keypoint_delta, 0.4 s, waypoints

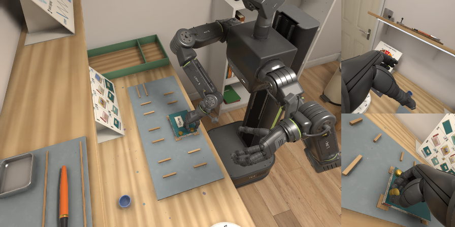R 38 902 655, 1 100 0, -100 1 -9, 13, tips 12 25 105, 21 49 106, 5 52 105, -8 35 47, -18 35 42. L 146 536 339, -85 41 32, 39 8 92, 81, tips 13 10 103, 18 -89 104, 3 -90 105, -11 -90 102, -24 -88 86. Base. Camera 946, -6 76 64, 100 7 0

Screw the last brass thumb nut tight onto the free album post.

R502499500483501495509500507t504514496i498493497m500493497r500501500l500500500 L500500500500500500500500501t500500500r500500500 B500500500
